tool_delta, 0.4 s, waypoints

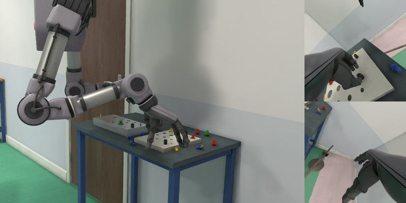R 55 342 1076, 5 98 -18, 96 1 28, 96, tips 15 -12 123, 26 105 124, 5 106 125, -16 106 122, -40 102 103. L 14 441 1621, 6 100 -6, -67 9 74, 28, tips 15 -25 124, 22 -68 125, 5 -69 126, -11 -40 66, -27 -38 59. Base. Camera 500, 1 18 98, 100 -3 0

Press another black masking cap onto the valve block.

R500500500 L500503512500500500501t500500500i500500500r500500500l500500500
